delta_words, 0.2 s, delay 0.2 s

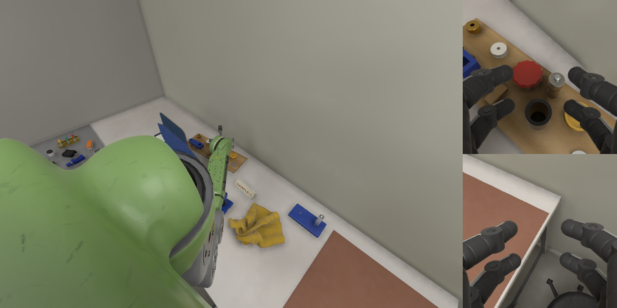R 623 517 -118, 20 71 67, 96 0 -28, 40, tips 18 -28 146, 18 28 147, -18 28 147, -18 -28 147. L -53 662 737, -4 62 78, 100 0 5, 50, tips 18 33 147, 18 -33 147, -18 -33 147, -18 33 147. Base. Head 51 45. Camera 1639, 0 71 70, 100 0 0

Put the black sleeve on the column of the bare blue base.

R right 0 open 1t500500501i500500499m500500499r500500499 L left 1 away 3 tipaway 0 open 1t500500500i500500500r500500500
